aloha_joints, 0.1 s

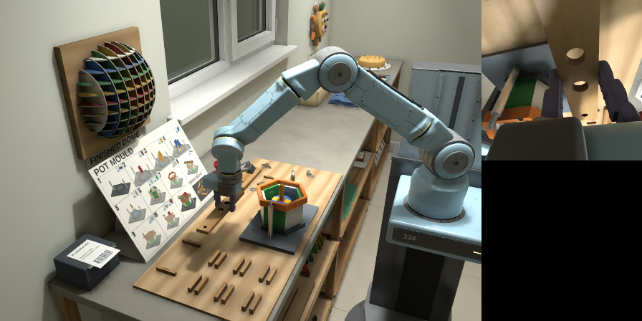R joints 63 48 2 84 -17 56 -75, 342 -523 129, 0 0 -100, -1 -100 0, 35. Torso joints 535. Base. Camera 1232 -65 784, -80 -38 -45, -42 91 -2
[1.098, 0.839, 0.036, 1.467, -0.291, 0.972, -1.301, 0.49, 0.535, 0.000, 0.000, 0.000]

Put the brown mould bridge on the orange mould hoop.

[1.142, 0.700, 0.042, 1.651, -0.279, 0.926, -1.322, 0.36, 0.535, 0.000, 0.000, 0.000]
